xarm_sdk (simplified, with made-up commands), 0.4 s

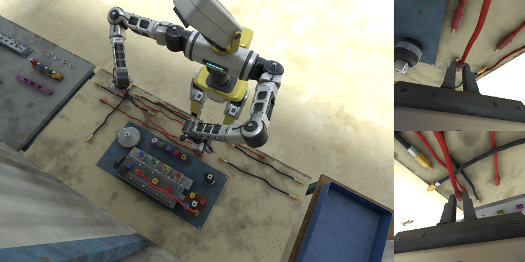R 259 -480 85, -15 -46 -88, 95 -31 0, 14. L 365 108 77, -3 48 -88, -100 -8 0, 14. Base. Camera 716 200 1176, -35 -16 -92, -43 90 1
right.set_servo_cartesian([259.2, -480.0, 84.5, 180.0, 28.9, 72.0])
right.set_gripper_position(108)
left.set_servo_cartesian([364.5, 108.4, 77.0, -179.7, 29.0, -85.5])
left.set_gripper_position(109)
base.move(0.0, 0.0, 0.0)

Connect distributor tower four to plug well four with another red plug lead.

right.set_servo_cartesian([281.0, -439.9, 133.4, 179.9, 12.9, 68.8])
right.set_gripper_position(2)
left.set_servo_cartesian([378.0, 108.8, 134.5, -179.9, 13.1, -80.1])
left.set_gripper_position(1)
